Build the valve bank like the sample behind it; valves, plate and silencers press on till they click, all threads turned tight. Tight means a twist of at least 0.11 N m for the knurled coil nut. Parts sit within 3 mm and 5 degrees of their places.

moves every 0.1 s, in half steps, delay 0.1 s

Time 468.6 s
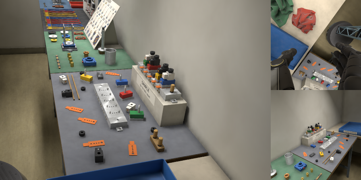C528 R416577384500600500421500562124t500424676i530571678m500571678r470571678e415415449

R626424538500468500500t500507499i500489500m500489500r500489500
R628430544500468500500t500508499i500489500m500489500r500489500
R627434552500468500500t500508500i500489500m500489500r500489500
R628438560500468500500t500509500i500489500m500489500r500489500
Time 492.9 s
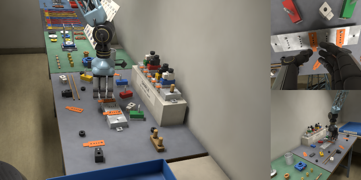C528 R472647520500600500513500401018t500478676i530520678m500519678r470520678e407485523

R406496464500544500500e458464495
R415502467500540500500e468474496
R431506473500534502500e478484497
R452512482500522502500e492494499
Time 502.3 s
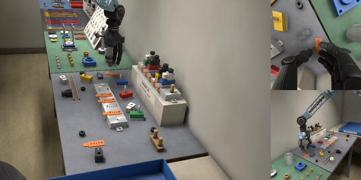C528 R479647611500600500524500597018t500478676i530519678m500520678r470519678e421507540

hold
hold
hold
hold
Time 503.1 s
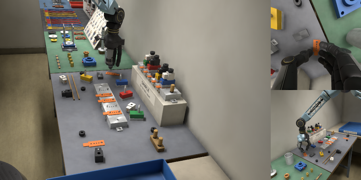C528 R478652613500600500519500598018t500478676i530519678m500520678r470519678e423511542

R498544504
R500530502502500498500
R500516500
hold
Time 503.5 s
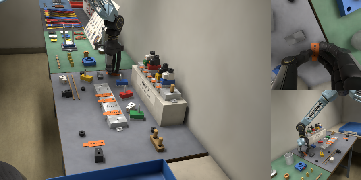C528 R478661615500600500519500598018t500478676i530519678m500520678r470519678e425516545

hold
Rt500501500i500499500m500498500r500498500
Rt500505500i500495500m500495500r500495500
Rm500494500r500495500
Rt500505500i500495500m500494500r500494500
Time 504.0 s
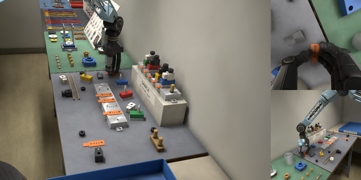C528 R478662615500600501519499598015t500479676i530518678m500518678r470518678e425516545

Rt500505500i500495500m500494500r500494500
Rt500505500i500495500m500494500r500494500
R500502500t500501500i500499500m500499500r500499500
Rt500504498i500499499m500498498r500498498
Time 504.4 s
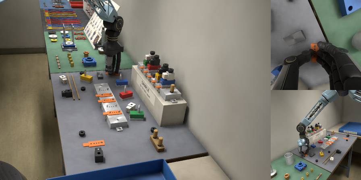C528 R478661615500600501519499598006t500483677i530513679m500512679r470512679e425516545

Rt500507497i500497498m500496498r500496498
Rt500508496i500496498m500495498r500495498
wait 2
R500486498
R501472494500506500500
R498464480500522500500
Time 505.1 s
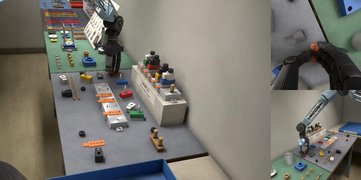C528 R478660615501600501519499598007t500483676i530513678m500513679r470513679e425516544

R497468463500542502500
R497470445500562502500
R496472431500578500500
R494476421498592500500
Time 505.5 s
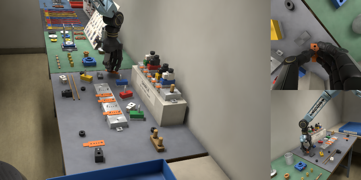C528 R478653606500600501551499586007t500483676i530513678m500513679r470513679e421508542

R494478415498600502500
R495482411500602502500
R495484409500602500500
R495486409498602500500
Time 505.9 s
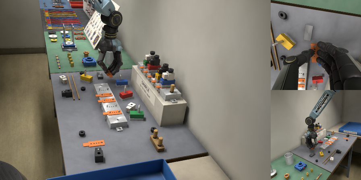C528 R477649588500600500595500531007t500483676i530513678m500513679r470513679e414497540

R495490411498602502500e475470493
R497492411498604502500e479474491
R495494409500602500500e478478495
R495496415498598500500e480480500
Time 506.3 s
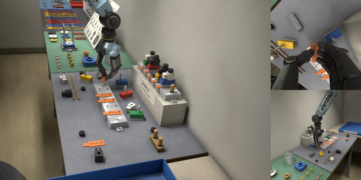C528 R476647569500600500591500459007t500483676i530513678m500513679r470513679e408491538

R494498421498592500500e486486502
R496502431498578502500e490492503
R497504443500564500500e496498503
R497508459500546500500
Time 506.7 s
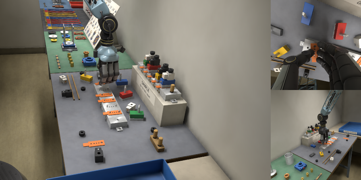C528 R475647553500600500550500413007t500483676i530513678m500513679r470513679e405487538

R499510474498530500500
R499508488
hold
R500498500500500500500
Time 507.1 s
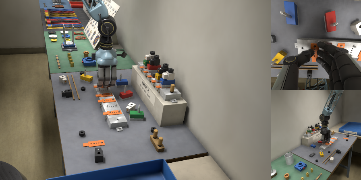C528 R475649549500600499533499406007t500483676i530513678m500513679r470513679e405488539

R500500500
hold
R498504500
R498508498
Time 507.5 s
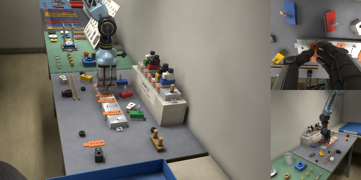C528 R475649549500600499533499406007t500483676i530513678m500513679r470513679e405488538

R498512498500502500500
R500512500
R500510500
R500510500
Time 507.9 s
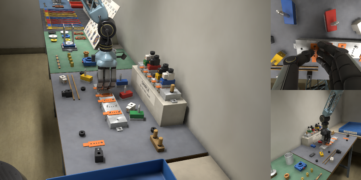C528 R474651548500600499532499405007t500483676i530513678m500513679r470513679e406489539

R500512500
R500512500
R500512500
R500510500
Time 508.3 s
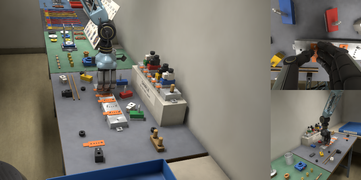C528 R474653548499600499532499405007t500483676i530513678m500513679r470513679e408490539

R500506500
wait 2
R500502500t500507497i500497499m500496498r500496498
R500500500t500503499i500501500m500501499r500501499
Rt500498500i500505500m500505500r500506500
Rt500496500i500507500m500507500r500507500
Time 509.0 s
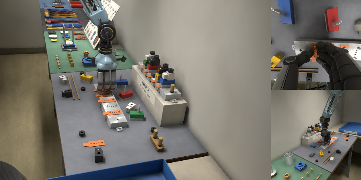C528 R474654548499600499532499405007t500483676i530513678m500513678r470513678e408491539

Rt500494500
Rt500495500
R500498500t500496500
R498486498500496500500t500499500
